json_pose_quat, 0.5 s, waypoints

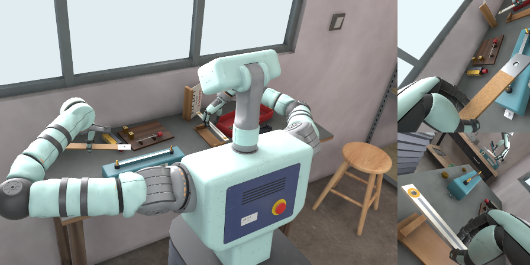R 542 -249 923, 0 0 -100, 1 100 0, 13, tips 13 26 104, 18 52 105, 4 51 106. L 452 277 1032, 0 0 -100, -92 40 0, 24, tips 13 -21 104, 18 -57 106, 3 -57 105. Base. Camera -552 551 1787, 69 -47 -56, -51 -86 9
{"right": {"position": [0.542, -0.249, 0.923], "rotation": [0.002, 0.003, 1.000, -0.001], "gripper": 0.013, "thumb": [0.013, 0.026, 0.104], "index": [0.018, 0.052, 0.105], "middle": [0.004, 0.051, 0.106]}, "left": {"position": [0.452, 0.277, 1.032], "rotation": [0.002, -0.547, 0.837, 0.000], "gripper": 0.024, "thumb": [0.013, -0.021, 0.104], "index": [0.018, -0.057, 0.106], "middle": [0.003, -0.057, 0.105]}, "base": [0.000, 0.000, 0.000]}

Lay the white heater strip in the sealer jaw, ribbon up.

{"right": {"position": [0.538, -0.197, 0.994], "rotation": [0.007, 0.162, 0.987, -0.002], "gripper": 0.000, "thumb": [0.013, 0.038, 0.100], "index": [0.018, 0.046, 0.103], "middle": [0.003, 0.046, 0.104]}, "left": {"position": [0.451, 0.277, 1.033], "gripper": 0.009, "thumb": [0.015, -0.032, 0.101], "index": [0.017, -0.051, 0.105], "middle": [0.003, -0.053, 0.104]}}
